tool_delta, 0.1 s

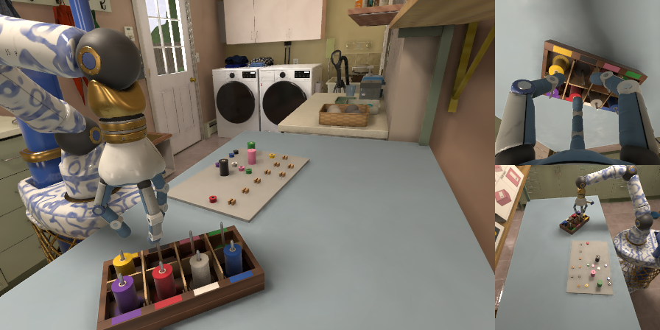R -177 257 369, -1 100 -3, 98 1 18, 45, tips 0 -30 146, 27 15 147, -26 16 147. Base. Camera 365, -2 39 92, 100 5 0

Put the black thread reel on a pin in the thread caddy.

R553523498499501487501t500500500i500500500m499500500 B500500500
